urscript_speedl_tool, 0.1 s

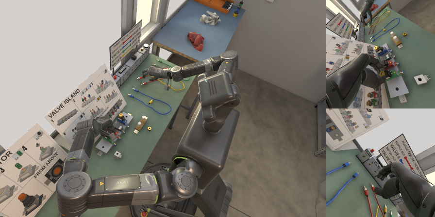R 65 958 952, -32 88 36, -90 -39 16, 28, tips 15 25 125, 24 68 125, 6 68 125, -10 40 66, -22 39 60. L -130 964 528, 0 100 -1, -34 -1 -94, 11, tips 16 -34 124, 24 -60 125, 6 -60 125, -10 -42 56, -22 -42 51. Base. Camera 1065, 14 79 59, 99 -17 0

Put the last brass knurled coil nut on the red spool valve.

speedl(in_tool([0.000, 0.000, 0.000, 0.00, 0.00, 0.00]), a=5) # right
rq_move(180) # right
set_thumb([0.000, 0.000, 0.000]) # right
set_index([0.000, 0.000, 0.000]) # right
set_middle([0.000, 0.000, 0.000]) # right
set_ring([0.000, 0.000, 0.000]) # right
set_little([0.000, 0.000, 0.000]) # right
speedl(in_tool([-0.007, -0.002, 0.000, -0.04, -0.03, 1.79]), a=5) # left
rq_move(255) # left
set_thumb([0.000, 0.000, 0.000]) # left
set_index([0.000, 0.000, 0.000]) # left
set_middle([0.000, 0.000, 0.000]) # left
set_ring([0.000, 0.000, 0.000]) # left
set_little([0.000, 0.000, 0.000]) # left
set_base([0.000, 0.000, 0.00])
